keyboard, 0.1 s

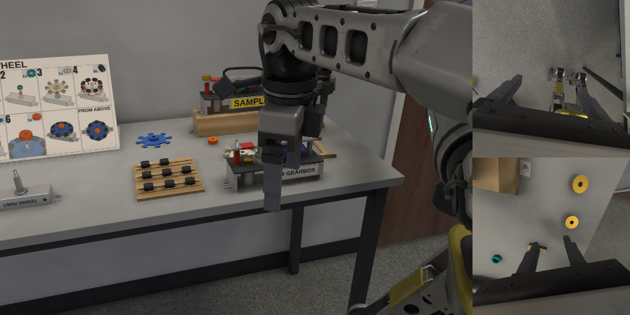R 263 471 1222, 0 100 0, 76 0 65, 48. L 66 285 481, 0 100 0, 34 0 94, 110. Base. Camera 542, 0 46 89, 100 0 0

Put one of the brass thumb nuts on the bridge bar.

R> d7 f7 w13 e3
